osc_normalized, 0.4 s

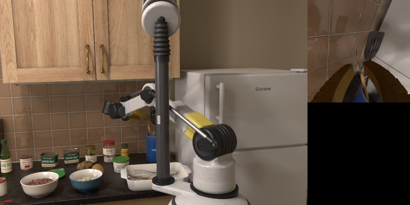R 517 684 257, 92 -18 -34, -1 -90 44, 22. Camera -989 -427 625, 82 55 -15, 56 -83 -2

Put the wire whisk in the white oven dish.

[0.060, -0.011, -0.023, -0.014, 0.002, 0.013, 0.61]
